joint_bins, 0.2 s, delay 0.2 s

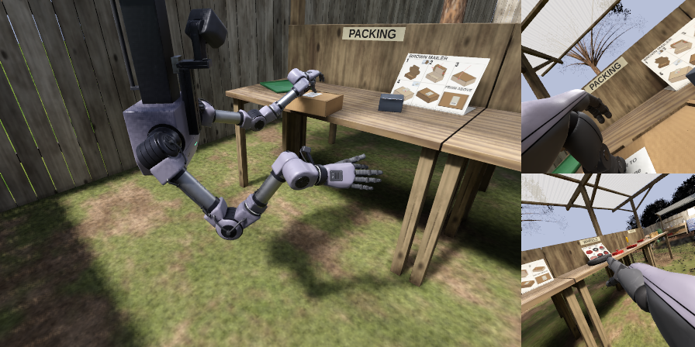R joints 33 3 112 26 -70 48, 656 -178 868, 46 76 -47, 89 -38 25, 5, tips 56 104 74, 26 102 126, 5 147 108, -20 142 100, -44 121 87. L joints 63 32 60 -22 -55 32, 674 687 974, 43 51 -74, -47 -57 -67, 67, tips 15 -6 124, 24 -88 126, 5 -88 126, -11 -40 66, -27 -38 59. Torso joints 149. Base. Camera 399 -1035 1332, -4 88 -48, 100 3 -3

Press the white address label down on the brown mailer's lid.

128 128 128 128 128 128 14 128 128 128 128 128 128 128 128 128 128 128 128 128 128 128 137 126 128 128 122 121 184 129 126 128 128 128 128 128 128 128 128 128 128 128 128 128 128 128 128 128
